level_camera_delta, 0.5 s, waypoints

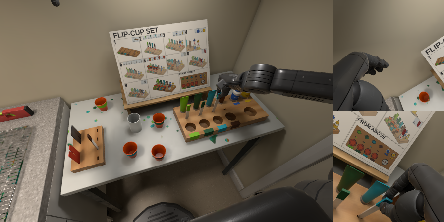R 225 457 469, -4 99 13, -17 -13 98, 0, tips 15 38 124, 17 52 126, 6 45 63, -11 43 56, -22 42 51. L -262 105 456, 0 100 0, 29 0 -96, 96, tips 15 12 123, 21 -106 124, 4 -106 125, -13 -107 122, -28 -104 102. Base. Head -17 50. Camera 618, 0 77 64, 100 0 0

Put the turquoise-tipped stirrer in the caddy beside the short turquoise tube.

R501505501t503512496i502489496m500500500r500500500l501499500 L500500500 B500500500 E500500
